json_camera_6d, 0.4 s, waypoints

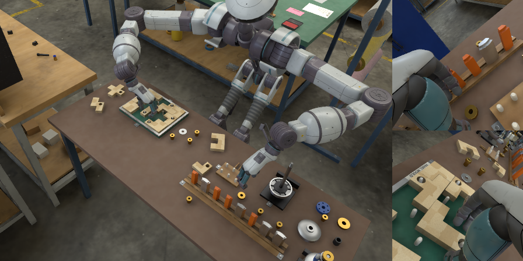R -264 -110 1719, -8 66 75, 82 47 -33, 49, tips 21 23 153, 30 92 155, 6 93 154. L 224 205 1365, -6 67 74, 76 -44 47, 49, tips 21 -23 153, 30 -92 155, 5 -92 155. Base. Camera 1243, 6 -68 -73
{"right": {"position": [-0.264, -0.110, 1.719], "rotation": [0.572, -0.582, 0.578, 0.816, 0.473, -0.332], "gripper": 0.049, "thumb": [0.021, 0.023, 0.153], "index": [0.030, 0.092, 0.155], "middle": [0.006, 0.093, 0.154]}, "left": {"position": [0.224, 0.205, 1.365], "rotation": [-0.643, -0.591, 0.487, 0.763, -0.443, 0.470], "gripper": 0.049, "thumb": [0.021, -0.023, 0.153], "index": [0.030, -0.092, 0.155], "middle": [0.005, -0.092, 0.155]}, "base": [0.000, 0.000, 0.000]}

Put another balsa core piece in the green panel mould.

{"right": {"position": [-0.262, -0.130, 1.697], "rotation": [0.572, -0.582, 0.578, 0.816, 0.473, -0.332], "gripper": 0.049, "thumb": [0.021, 0.023, 0.153], "index": [0.030, 0.092, 0.154], "middle": [0.006, 0.093, 0.154]}, "left": {"position": [0.224, 0.205, 1.365], "rotation": [-0.644, -0.589, 0.488, 0.762, -0.444, 0.471], "gripper": 0.049, "thumb": [0.021, -0.023, 0.153], "index": [0.030, -0.092, 0.155], "middle": [0.005, -0.092, 0.155]}, "base": [0.000, 0.000, 0.000]}
